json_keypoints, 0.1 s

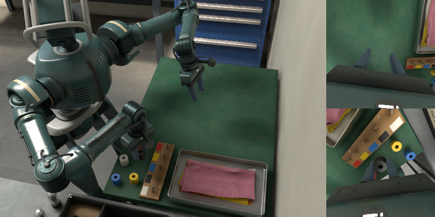R 377 -53 89, 0 0 -100, -10 -100 0, 31. L 402 268 153, 26 4 -96, 18 -98 1, 54. Base. Camera 967 -572 1076, -47 53 -70, 78 62 -6
{"right": {"points": [377.7, -53.2, 208.8, 379.9, -28.1, 88.8, 375.0, -78.5, 88.8]}, "left": {"points": [370.5, 263.6, 269.0, 408.4, 232.1, 153.5, 395.4, 304.9, 153.1]}, "base": [0.0, 0.0, 0.000]}

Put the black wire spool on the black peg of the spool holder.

{"right": {"points": [398.0, -56.5, 214.8, 401.7, -33.5, 94.7, 393.8, -80.1, 94.8]}, "left": {"points": [370.6, 263.7, 269.1, 408.5, 232.1, 153.6, 395.5, 304.9, 153.1]}, "base": [-0.1, 0.2, 0.000]}
